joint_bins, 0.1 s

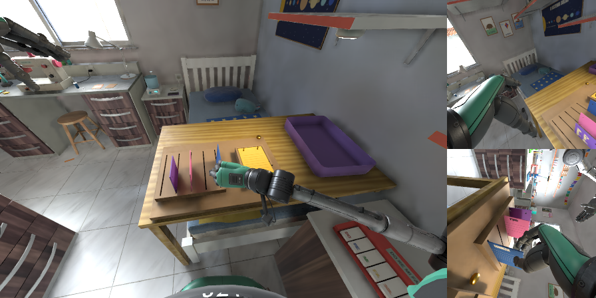R joints 33 52 -61 127 25 -29 -36, 433 -12 134, 81 16 -56, -13 99 9, 19, tips 15 29 125, 24 62 126, 6 64 126, -10 41 66, -21 39 60. L joints 51 45 16 98 68 -100 10, 491 387 456, 25 -42 -87, -95 6 -30, 96, tips 15 12 123, 21 -106 124, 4 -106 125, -13 -107 122, -28 -104 102. Torso joints 334. Base. Head -2 41. Camera 104 -2 555, 73 -2 -69, -3 -100 0

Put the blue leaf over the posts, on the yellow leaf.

129 127 127 126 129 129 127 24 128 129 128 128 126 128 128 127 128 128 128 128 128 128 128 128 128 128 128 128 128 128 255 128 128 128 128 128 128 128 128 128 128 128 128 128 128 128 128 128 128 128 128 128
